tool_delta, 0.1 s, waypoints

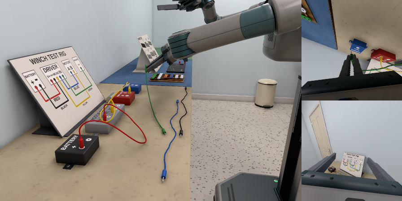R 79 -79 1257, -87 7 -49, -46 26 85, 128. L -15 257 1302, -78 60 16, 13 41 -91, 11. Camera 1187, 0 32 95, 100 0 0

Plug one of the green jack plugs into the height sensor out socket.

R500500500500500500500 L472507543478494539489
